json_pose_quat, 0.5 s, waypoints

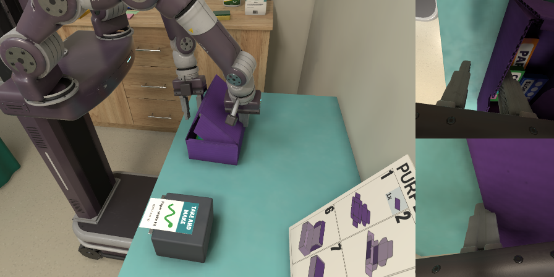R 540 -39 74, 7 33 -94, -100 5 -5, 0. L 375 -5 57, 14 -26 -96, 99 -1 15, 39. Base. Camera 572 -717 599, -16 73 -66, 98 18 -4
{"right": {"position": [0.540, -0.039, 0.074], "rotation": [0.141, -0.681, 0.712, 0.097], "gripper": 0.000}, "left": {"position": [0.375, -0.005, 0.057], "rotation": [0.142, 0.711, 0.687, -0.040], "gripper": 0.039}, "base": [0.000, 0.000, 0.000]}

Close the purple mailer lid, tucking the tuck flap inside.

{"right": {"position": [0.537, -0.039, 0.073], "rotation": [0.191, -0.687, 0.700, 0.041]}, "left": {"position": [0.375, -0.005, 0.058], "rotation": [0.141, 0.710, 0.688, -0.041]}}
